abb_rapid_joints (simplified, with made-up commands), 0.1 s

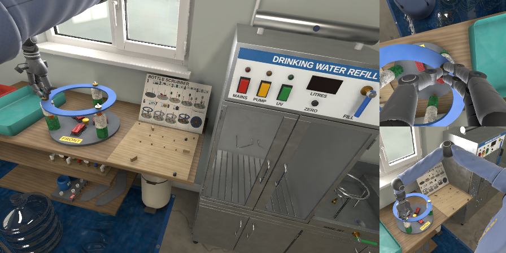R joints 100 11 -113 89 -69 11 106, 788 61 232, 0 0 -100, 47 88 -1, 0, tips 0 -11 176, 15 11 178, -15 11 178. Torso joints 840. Base. Camera -155 -596 760, 82 -8 -57, -1 -99 11
MoveAbsJ [100.4,10.9,-113.4,88.8,-69.2,10.6,105.6], v10, fine, tool0;
g_MoveTo 0.0;
Set_thumb [0.0,-11.3,176.2];
Set_index [15.2,11.2,177.6];
Set_middle [-15.2,11.0,177.8];
Set_torso [840.2];
Set_base [0.0,0.0,0.0];

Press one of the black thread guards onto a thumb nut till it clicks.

MoveAbsJ [100.4,10.8,-113.4,88.7,-69.3,10.7,105.6], v10, fine, tool0;
Set_thumb [0.0,-6.3,173.2];
Set_index [15.2,7.3,175.7];
Set_middle [-15.2,7.0,175.9];
